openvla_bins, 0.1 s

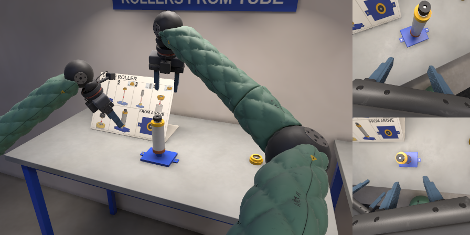R -33 -104 912, -5 77 63, 99 12 -7, 52. L -221 7 962, 40 69 60, 54 35 -76, 78. Base. Camera 633, -1 -91 -42

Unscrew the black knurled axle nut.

120 134 144 117 132 127 121 128 128 128 128 128 128 181 128 128 128
